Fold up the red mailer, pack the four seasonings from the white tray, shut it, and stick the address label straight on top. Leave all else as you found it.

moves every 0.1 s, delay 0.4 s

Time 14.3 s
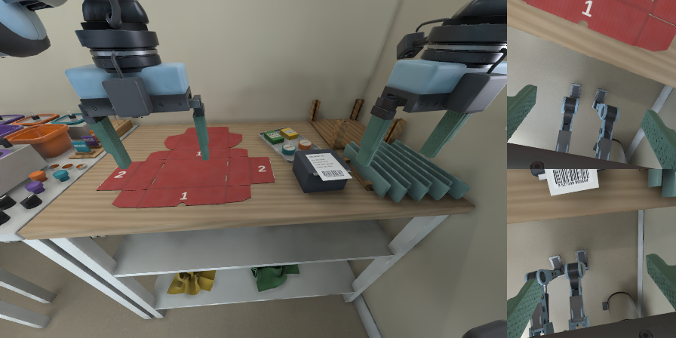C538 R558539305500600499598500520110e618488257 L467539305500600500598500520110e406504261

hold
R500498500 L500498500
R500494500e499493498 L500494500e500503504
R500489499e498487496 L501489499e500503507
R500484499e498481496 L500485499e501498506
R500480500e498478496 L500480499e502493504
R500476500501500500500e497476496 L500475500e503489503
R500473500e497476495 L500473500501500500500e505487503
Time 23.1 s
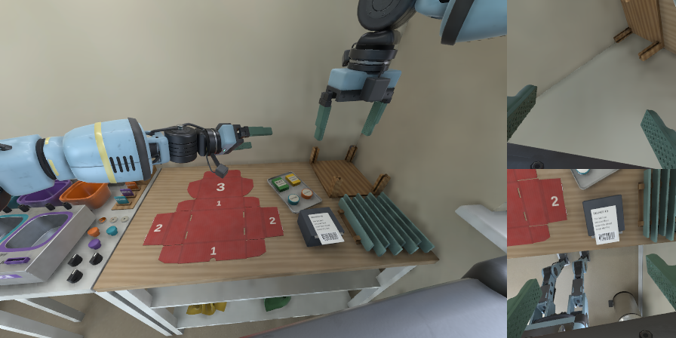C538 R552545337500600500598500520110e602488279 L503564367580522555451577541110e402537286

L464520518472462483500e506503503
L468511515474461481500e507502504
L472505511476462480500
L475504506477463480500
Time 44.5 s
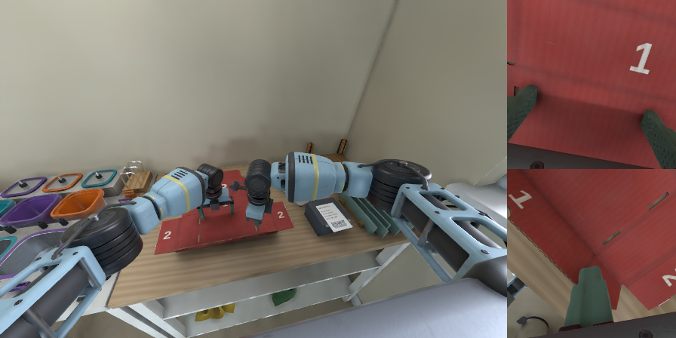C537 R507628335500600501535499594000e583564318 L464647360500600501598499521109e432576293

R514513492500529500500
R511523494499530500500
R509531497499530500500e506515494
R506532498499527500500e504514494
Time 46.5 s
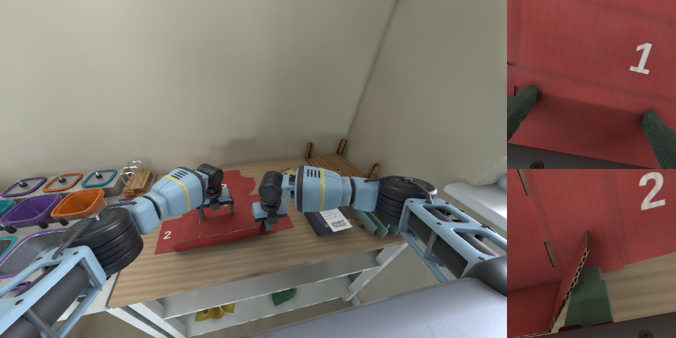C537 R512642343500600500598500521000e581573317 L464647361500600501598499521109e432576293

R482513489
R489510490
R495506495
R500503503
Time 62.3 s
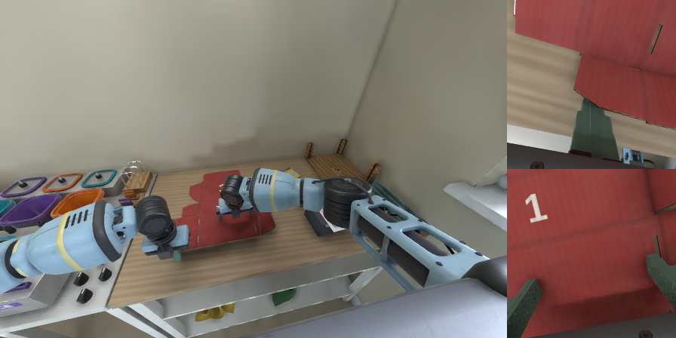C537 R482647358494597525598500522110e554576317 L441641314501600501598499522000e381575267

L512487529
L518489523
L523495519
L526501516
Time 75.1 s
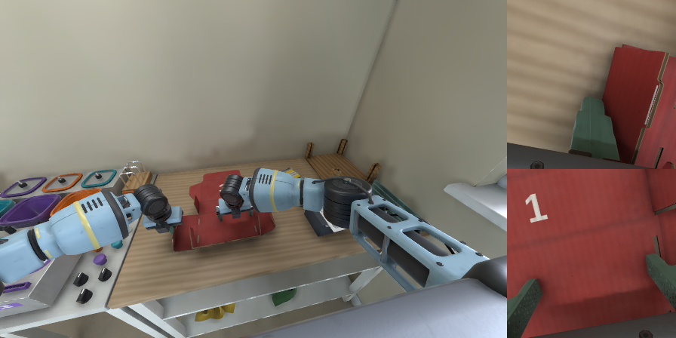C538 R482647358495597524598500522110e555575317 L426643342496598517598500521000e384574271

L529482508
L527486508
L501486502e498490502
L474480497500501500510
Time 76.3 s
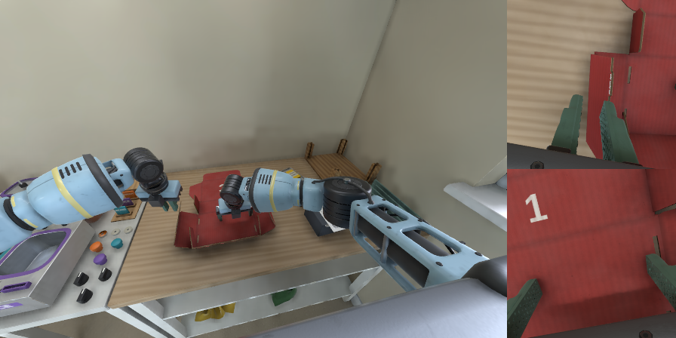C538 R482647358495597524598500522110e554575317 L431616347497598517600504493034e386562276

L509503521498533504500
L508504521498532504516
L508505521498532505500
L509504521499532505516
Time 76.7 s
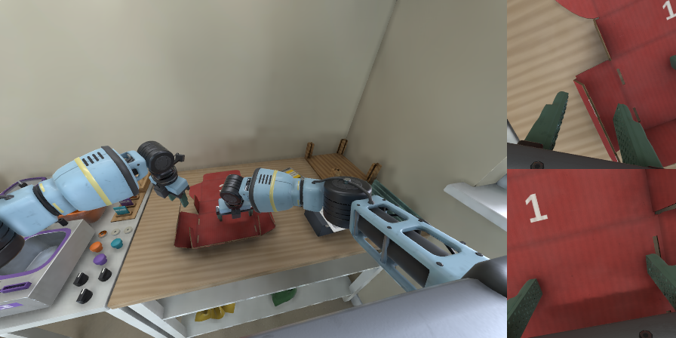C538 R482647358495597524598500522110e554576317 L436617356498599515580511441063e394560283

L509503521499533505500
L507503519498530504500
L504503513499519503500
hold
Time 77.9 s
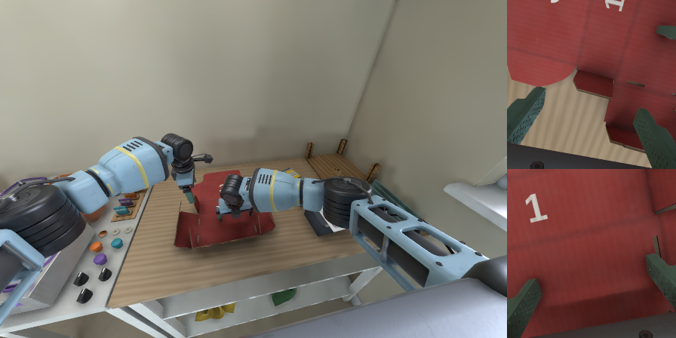C538 R482647358495597524598500522110e554576317 L442622368497599514521514403093e412562291

L503498483494500498500
L503484481492500498497
L505486478490500498500
L506489476
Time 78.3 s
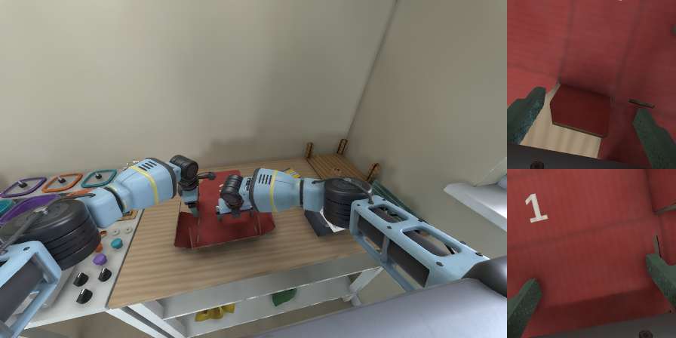C538 R482647357495597524598500522110e554575317 L443640366498599511521512403094e414569290

L506494474494500499500
L504497477491500498500
L504499482488500498505
L504500485486500497500
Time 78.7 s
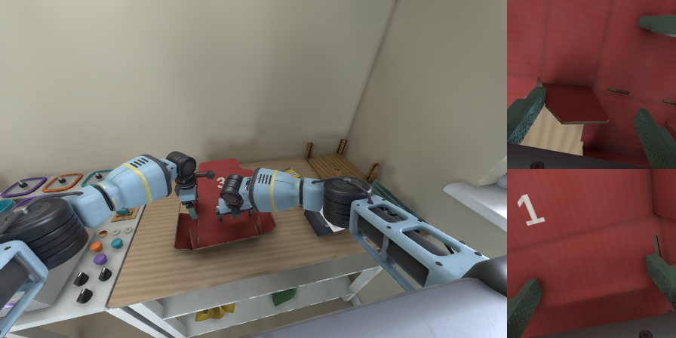C538 R482647358494597524597500522110e554575317 L445631357500600504521504402093e408566289

L503500485487500497505
L503503482490500498500
L503506480493500499504
L503509480497500500500
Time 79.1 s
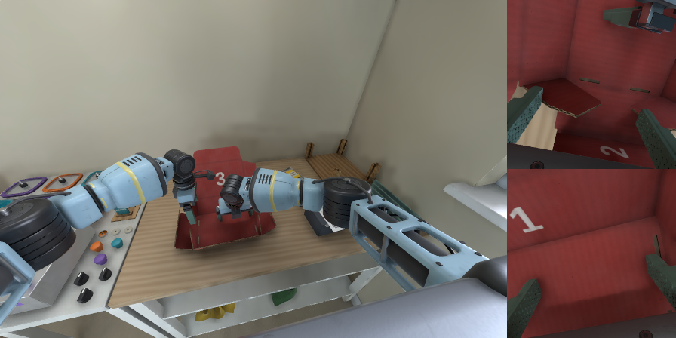C538 R482647358494597524597500522110e554576317 L446628351502600493521492403098e407565289

L503512482501500500488e484503492
L501513490502500500500
L499512499501500500483
L499513504502500501500
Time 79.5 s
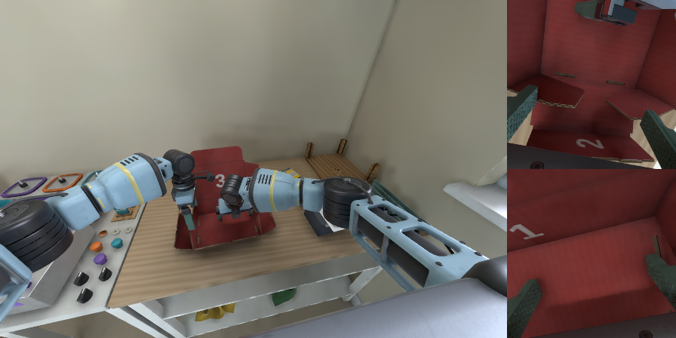C537 R482647358494597524597500522110e554576317 L448628343503599487521487403109e403566287

L499514504504500501491
L499516503506500501500
L499517502506500501493
L500517500503500501500
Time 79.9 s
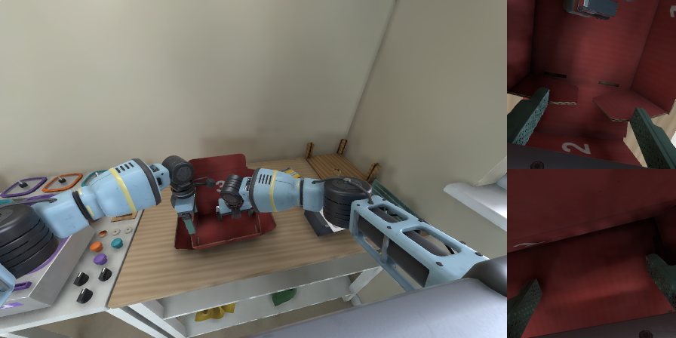C537 R482647358494597524597500522110e554576317 L448629342502600493521492403086e400566285

L500515498501500501493
hold
hold
hold
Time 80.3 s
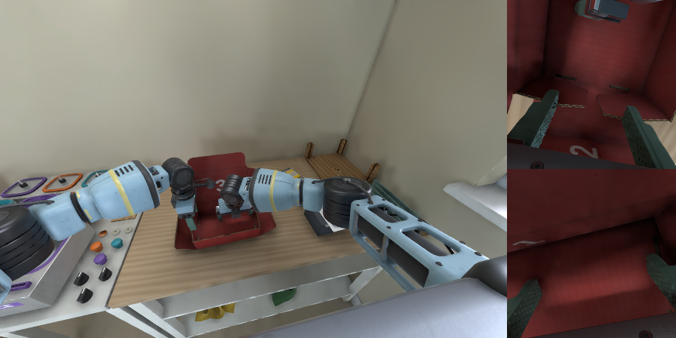C537 R482647358494597524597500522110e554576317 L447630344501600500521500402068e399566285

R502497500499501500478
R502475500499501500460
R500454502500500500461e509475507 L500513497
R501447501501500501462e509470507
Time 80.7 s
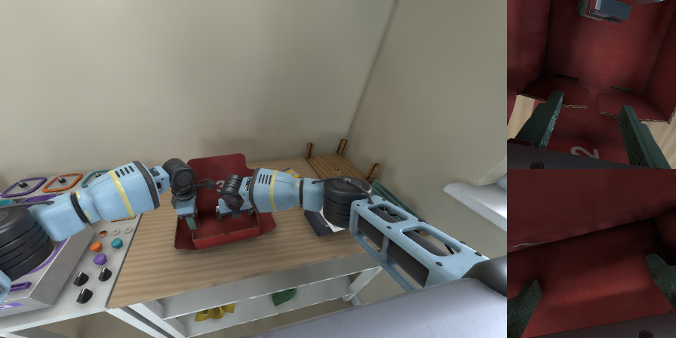C537 R482647357494597524597500522110e554575317 L448631343500600501521501402059e399566284

R512456503503500502500
R525466508505500503500
R537480512508501505500
R544491514510501506500
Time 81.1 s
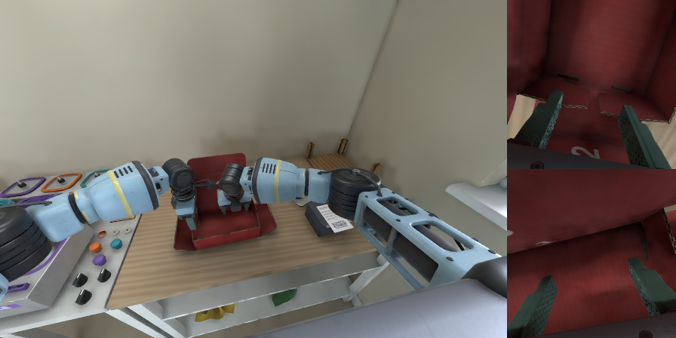C538 R483631357494597525598500522061e558567319 L448630343500600501521501402060e399566283

R548496515511500506500e557499489
R548496516511500507500e556499485
R548496515511500507500e554500481
R547498514511500507500
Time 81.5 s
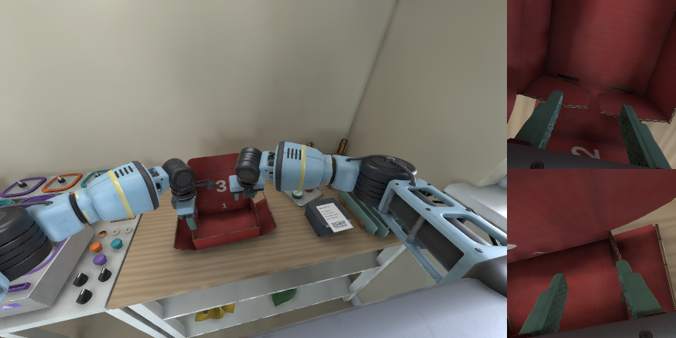C538 R498620362488592536598504522052e578563319 L448631343500600501521501402060e399566284

R544505514510500508500
R539516513508501509500
R524533508503501510500
R508543503499500510500
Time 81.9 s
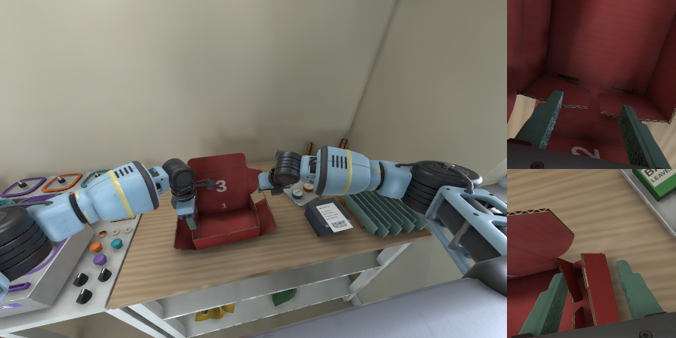C538 R518617368478583552597511523052e602563311 L448631343500600501521501402060e399566284

R501531501499500506500e502512495
R500512500
hold
hold
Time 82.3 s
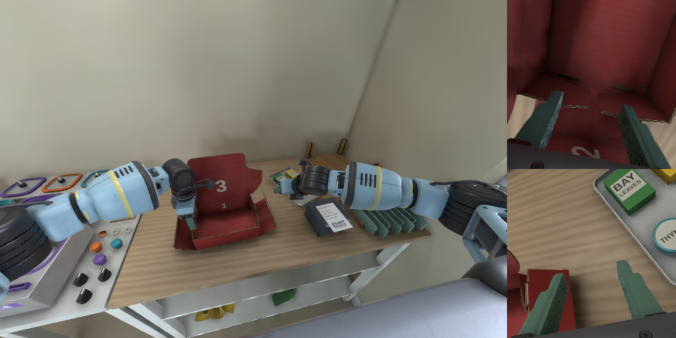C538 R529628372467575557594524523052e612570302 L448631343500600501521501402059e399566284

hold
hold
R499501500
hold
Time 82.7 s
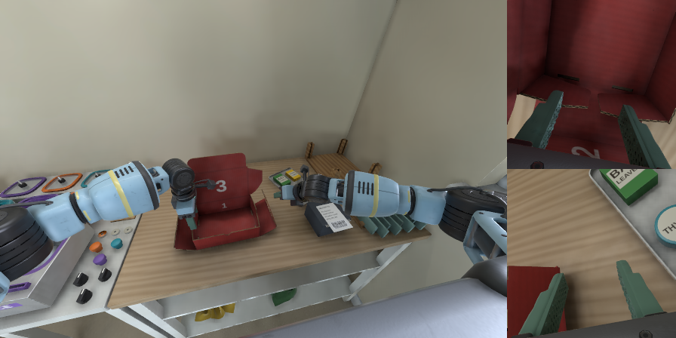C538 R529631371466575557594526523052e613570302 L448631343500600501521501402059e399566284

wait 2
R483504495498500508500
R466507491496500515500
R461507490495500517500
R462504491496500518500
R464499491497500515500
R465494491497500510497e486509506
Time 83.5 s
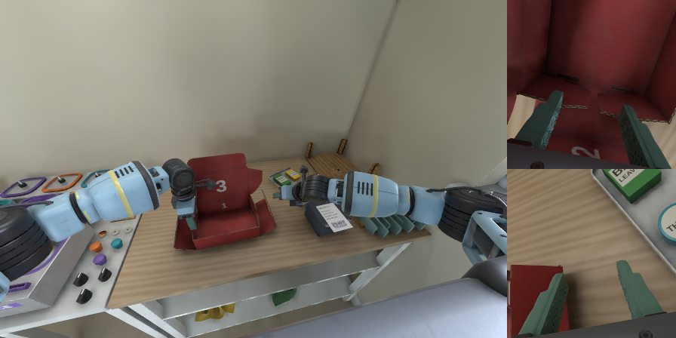C538 R524632370460573555592533522052e611573303 L448631343500600501521501402059e399566284

R465491492499500503500e481504510
R467492493501500496500
R477498495502499490500
R489507498503499484496
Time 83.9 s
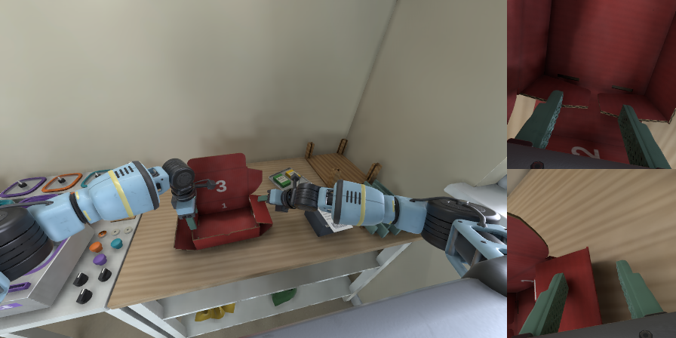C538 R508632365444565552581555520052e605580303 L448631343500600501521501402059e399566284

R496511500504500481500
R498513500505500481495
R499514501504500481500
R500516501504500481490e475497510
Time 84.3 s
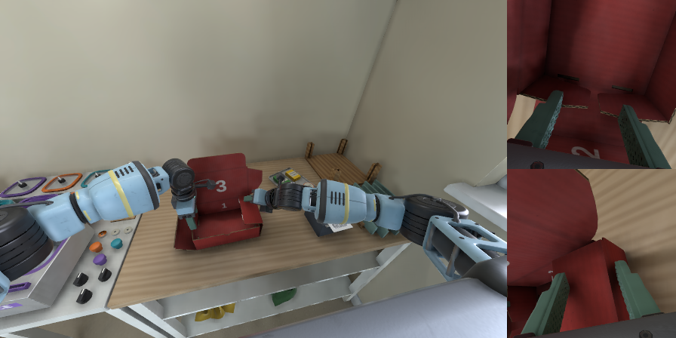C538 R497630363449569552586547521046e595580309 L448631343500600501521501402059e399566284

R504517502504501481490e477497508
R506519502503500484490
R507516503502500490477
R508513503
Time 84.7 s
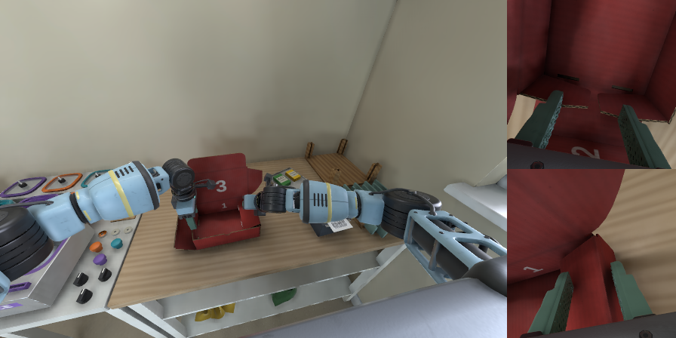C538 R496635363470576558595520523035e585579313 L448631343500600501521501402059e399566284

R507514502
R504516501499500498500
R503519501
R503520501499500498500
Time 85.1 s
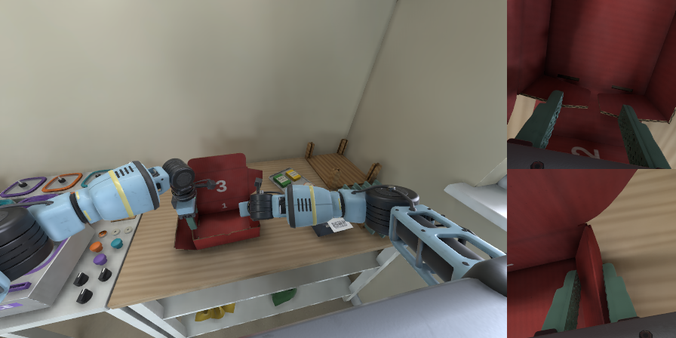C538 R499640363485577562597500524016e581580314 L448631343500600501521501402059e399566284

R503522501499500497497
R503524501
R502523502
hold
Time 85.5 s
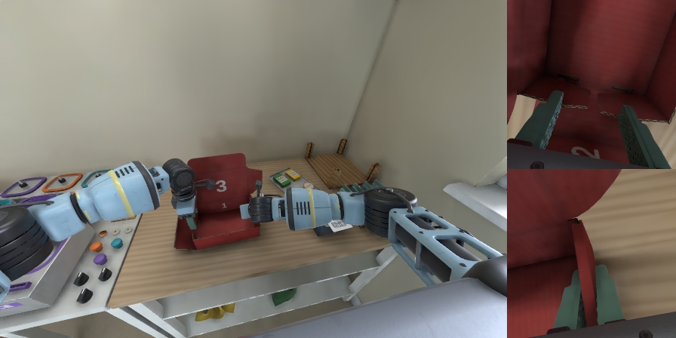C538 R499643364485577562597499524010e580581314 L448631344500600501521501402059e399566284

hold
hold
hold
R502515503 L500492497499499499519
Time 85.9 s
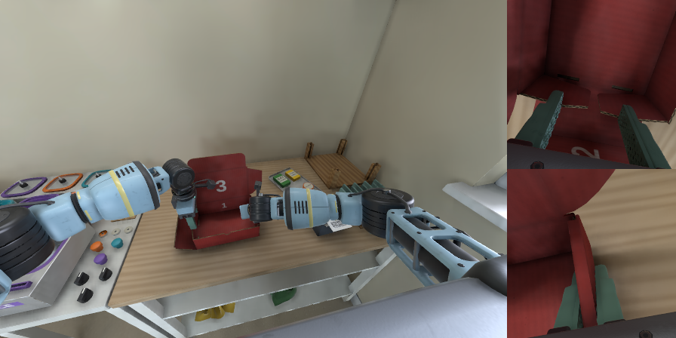C537 R499644364487579560597498524010e579582314 L447631344500600502521502402059e399566285

R501511503503500500500 L499472497500498498521
R502507503503501501500e502501499 L494464502504490496500
R501503503503500502500 L489473503506482494497
R501502503 L485488502508477492500
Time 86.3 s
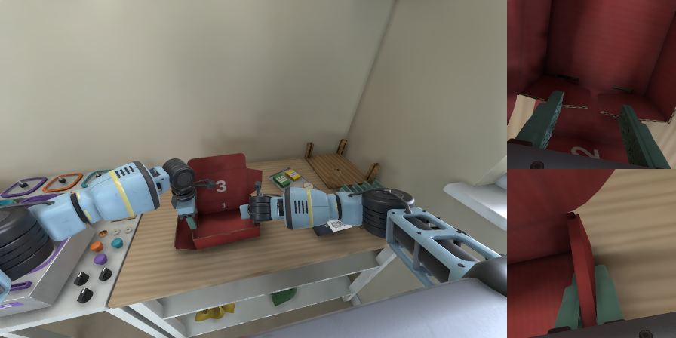C537 R499644364487579559597498524009e579581314 L447631343500600501521501402060e398566284

L483494503509474491495e474499478
L482499502509472491500
L482501502509472491496
L482503502509473490500
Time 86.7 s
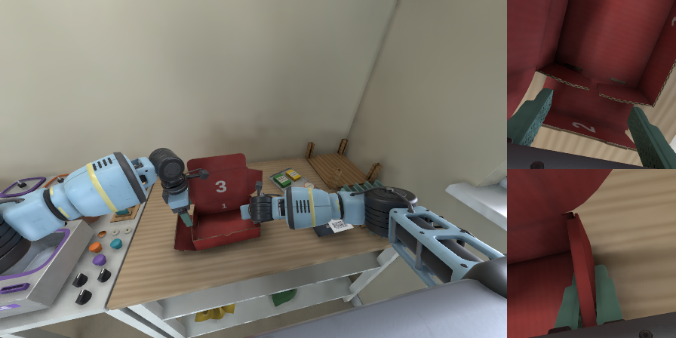C538 R500644362486580559597500524009e580580313 L445618342506600508539505408077e389562278

L481501503510473490496
L480501502509472491500
L480501502509472491495
L480501502510473490500
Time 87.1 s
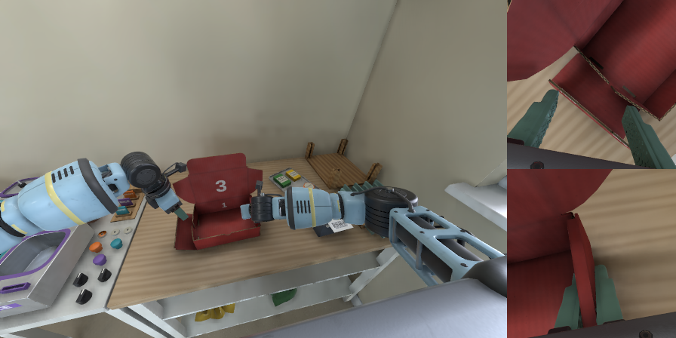C538 R499644363485579560597500524009e580580313 L437616343513596527574509433068e379564268

L480501502510473490496
L480503501509472490500
L480505501509473490500e493508484
L483511501508477490500e495509486
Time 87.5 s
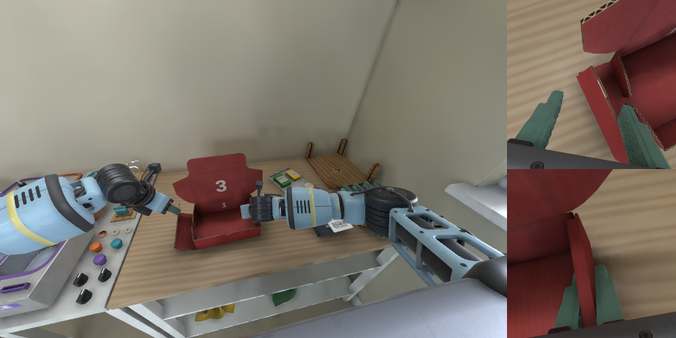C538 R499644363485579560597500524009e580580313 L428616344511588546595504470059e372567258

L486518501507482490500e497512487
L492532501505489490500
L497541500503495490497
L500530500501499493500
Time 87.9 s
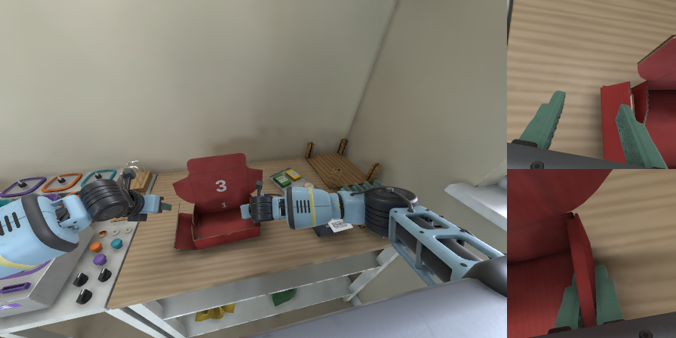C538 R499644363485579560597500524009e580580313 L419616345502579561599490510055e369571251

L500511500
hold
hold
hold
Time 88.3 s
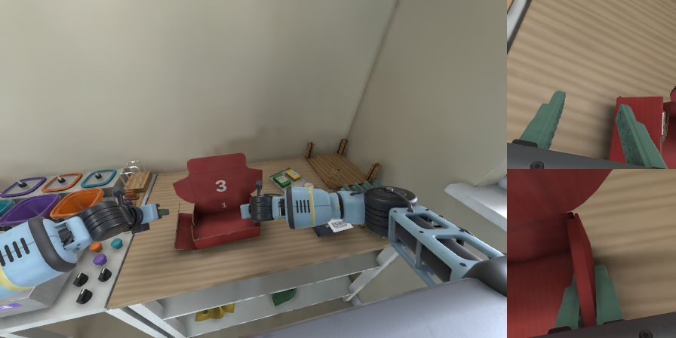C538 R499644363485579559597500524009e580580313 L416630345505575566594475522052e369578246

hold
hold
L501501500
L501500499
hold
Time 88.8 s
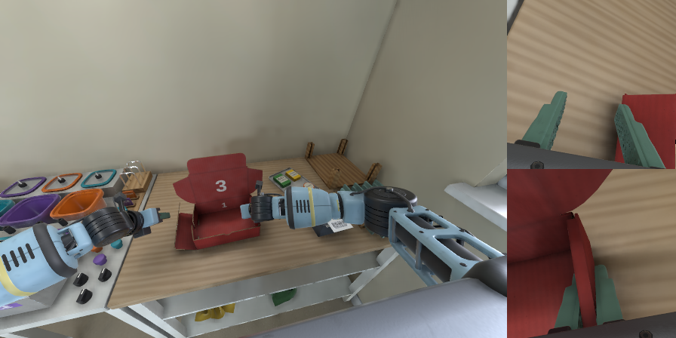C538 R499644363485579559597500524009e580580314 L416630345506575566594474522052e369578246

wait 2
L517504505502500492500
L534506509504500485500
L539506509504500482500
L537503509504500482500e509514505
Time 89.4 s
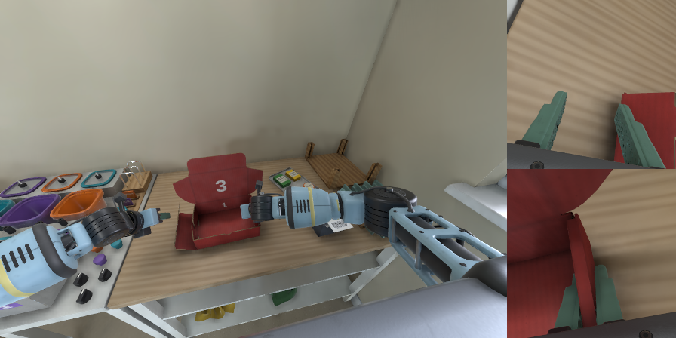C538 R499644363485579559597500524009e580580314 L416630345506575566594474522052e369578246

L536498508503500486500e510511508
L535493508502500491500e512510512
L535490509501500497500
L531493507499501504496
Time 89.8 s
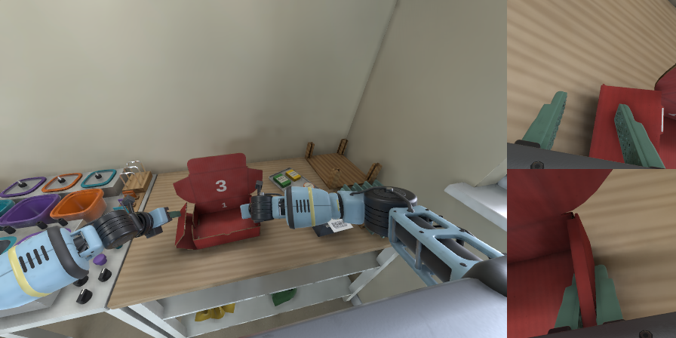C538 R500644363486579559597500524009e580580314 L429632348521568570586453520052e373584248

L521498505497501511500
R501504501503500501500 L511506503496500516493
L504510501496500519500
L501512500495500519500
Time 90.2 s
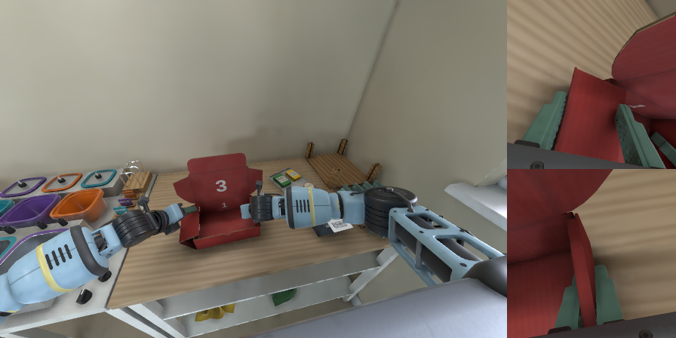C538 R500644363486579559597500524009e580580314 L444629351528564571581444519052e379588255

L500514500495500519496
L499515500495500519490e517497519
L496517500496500518481e516497516
L493517499496500516490
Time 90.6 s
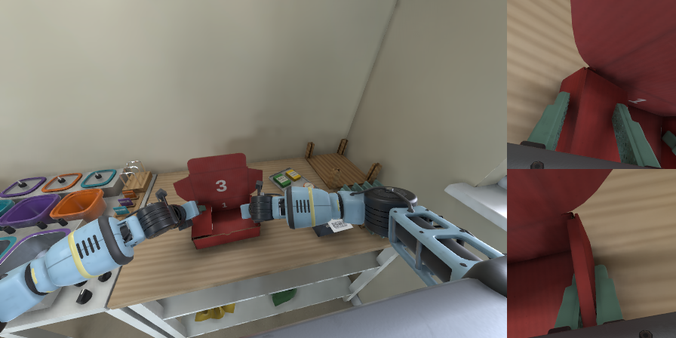C538 R500644363486579559597500523009e580580313 L449631352511573568592466521046e387588264

R499503500 L494516498497500510484
L491516498
L492516498
L496517499499500501500
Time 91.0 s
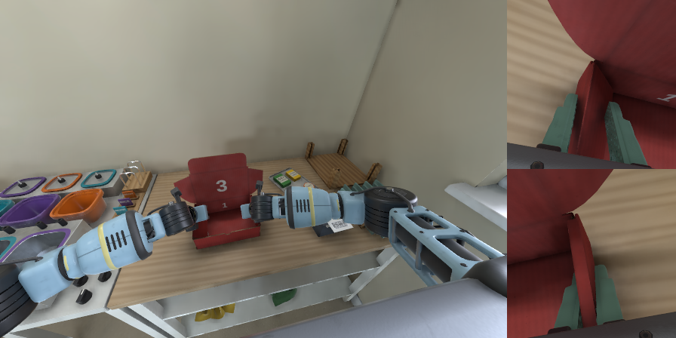C538 R500644363486579559597500523009e580580314 L448636352491577563597493523024e393587271

L497520499498500502500
L498519500498500502500
L497522500498500502497
L497524500
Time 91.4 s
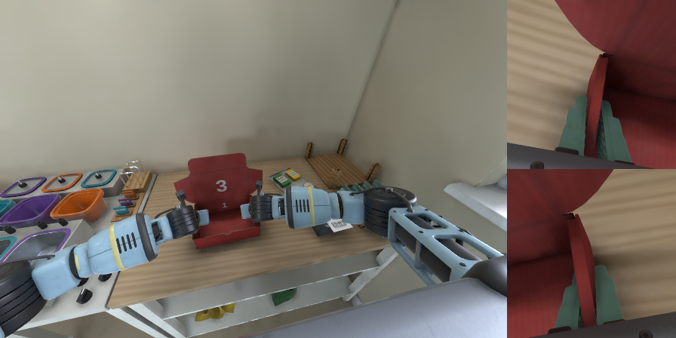C538 R500644364486579559597500523009e580580314 L446640352486577563597499523011e394588271

L497523501
L497521501501500503500
hold
hold
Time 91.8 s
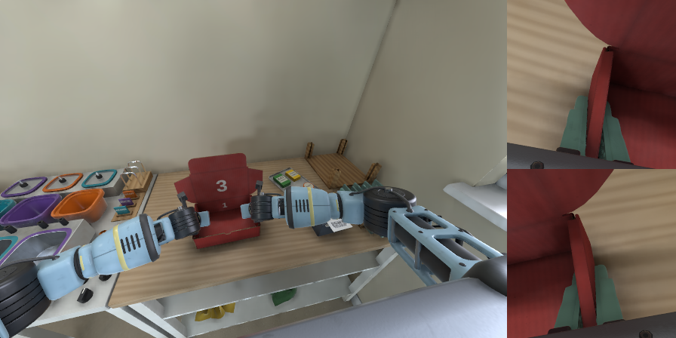C537 R500644364486579559597500523009e579581314 L446643352485579560597501523010e395589272

L497520501502500503500
hold
hold
R499497501503499501517 L497513501502500502506
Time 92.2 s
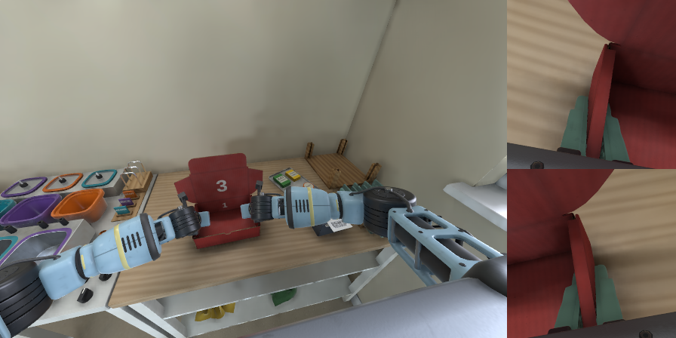C537 R500644364486579559597500523009e580580314 L446643352485579559597501523010e395589272

R500489501503499501529 L498506501503500501516
R501472496 L498498502504500500500
R503456492502500501513 L498489501504500500514e495494499
R509452490 L499470496e491486500
R518460492499499499503 L501455489e488481500
R535476498496497498500 L501452481498504500500e484477498
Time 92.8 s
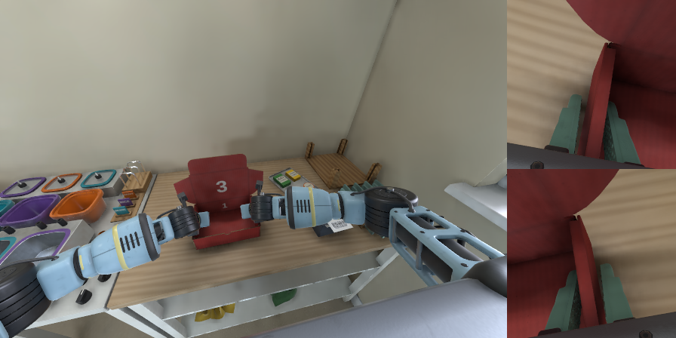C538 R500641362486579560597500524035e582579313 L446643351486580559597500522026e394589270

R550492503494495498503 L500457475493510500500
R558500506493494498500e550484480 L496467467488519500500
R558501508493495498500e545483478 L494476458483525500500
R555500513494495498500e538486478 L492480454481528501500
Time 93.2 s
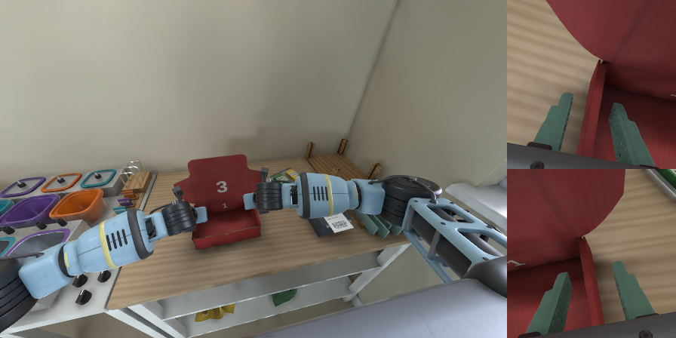C538 R509621359485579559597499526043e593569313 L446625346488579561598500520040e389581270

R554501518494495498505e530488480 L492481457482527500500
R553502525493495497500 L495491472488517500500
R550501530494495497503 L498497490
R546502534494495498500 L500502499498501500500
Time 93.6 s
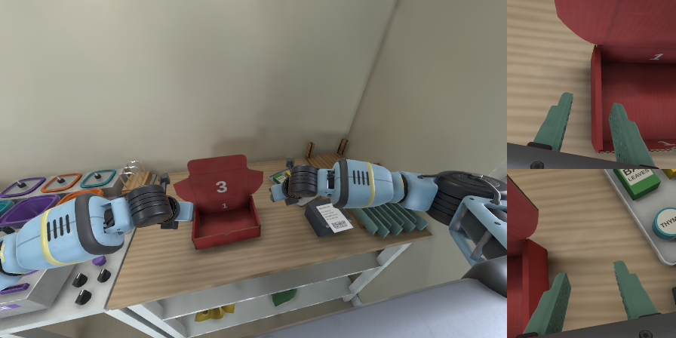C538 R530620362483584551595499533046e612562304 L444614332502588547600502492040e377570263

R544502537494495498500
R542501539494495498500
R538501536495495498500
R524501523497497498500
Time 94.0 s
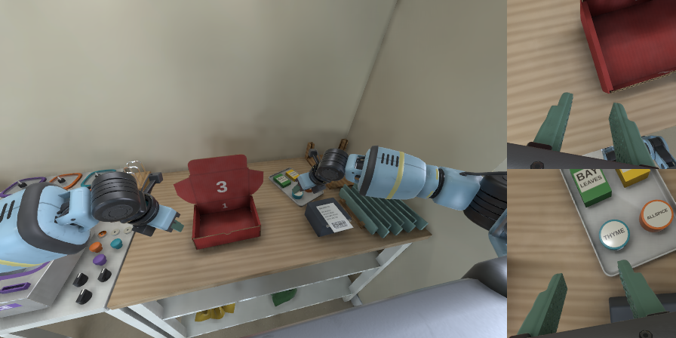C538 R553620374483589542592499540054e619559299 L443609322510594534596500471040e374566260

R508502508499499499503
hold
R500501499
hold
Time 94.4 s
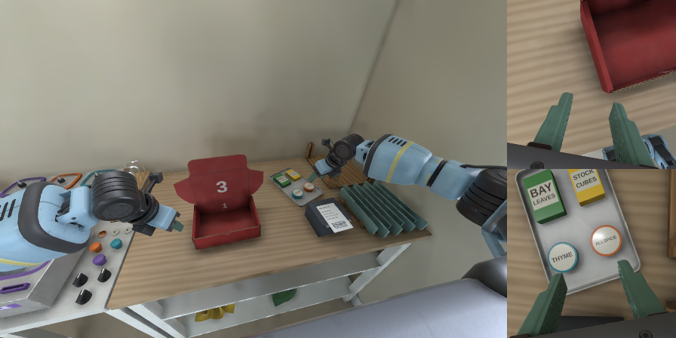C538 R570620390482593533589501546054e614559303 L443610322510594533596500471040e374566260

hold
hold
hold
hold
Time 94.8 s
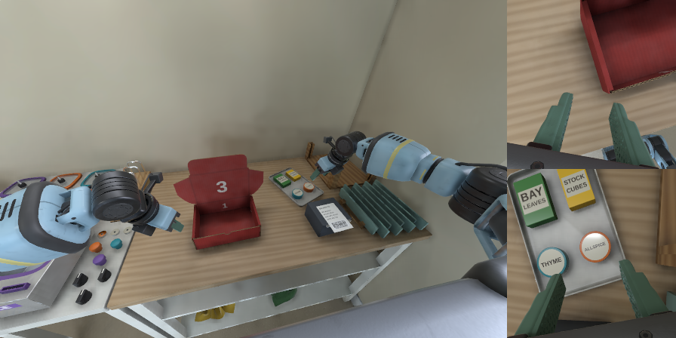C538 R570620390482593533588501547057e614559303 L443610322510594533596500471040e374566261

R501501499
L499501500
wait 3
B501498503
B505491512
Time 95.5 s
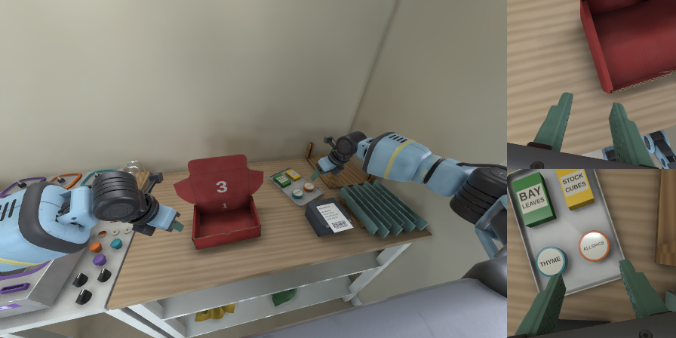C538 R571620390482593533589500546057e614559303 L442610322510594533596500471040e374566260

L501500500 B510483523
B514477531
B515475533
B513478529
B509486519
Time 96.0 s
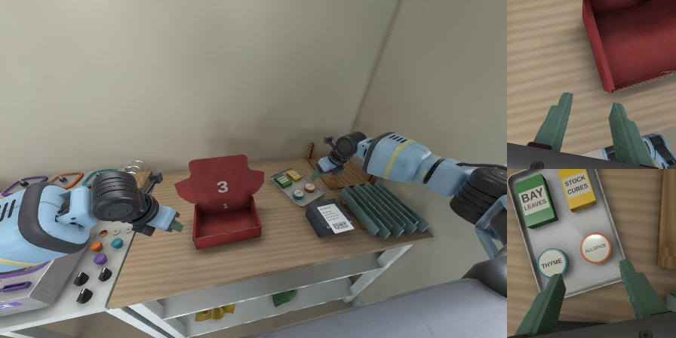C537 R571620390482593533589500547057e615559306 L443610323510594534596500471040e375567261

hold
hold
hold
hold
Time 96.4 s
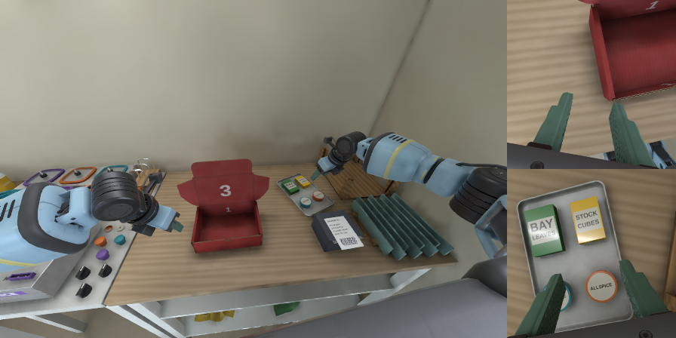C538 R570621390482593533588501547057e614559303 L442610322510594533596500471040e373566259

hold
hold
hold
hold
